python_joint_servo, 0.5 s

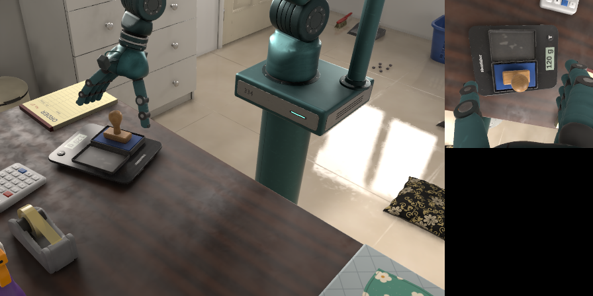R joints 10 28 116 -1 16 61, 592 -89 117, 35 -4 -94, 31 -94 16, 126, tips 0 -76 145, 35 74 147, 12 74 147, -12 74 146, -35 74 147. Camera 1095 665 656, -61 -53 -59, -67 74 4
arm.servo_j([0.166, 0.480, 2.021, -0.021, 0.280, 1.067])
arm.gripper.move(0.126)
arm.move_thumb(0.000, -0.076, 0.145)
arm.move_index(0.035, 0.074, 0.147)
arm.move_middle(0.012, 0.074, 0.147)
arm.move_ring(-0.012, 0.074, 0.146)
arm.move_little(-0.035, 0.074, 0.147)

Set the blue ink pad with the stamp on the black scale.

arm.servo_j([0.163, 0.277, 2.385, -0.014, -0.308, 1.060])
arm.move_thumb(0.000, -0.075, 0.145)
arm.move_ring(-0.012, 0.074, 0.147)
arm.move_little(-0.035, 0.075, 0.147)
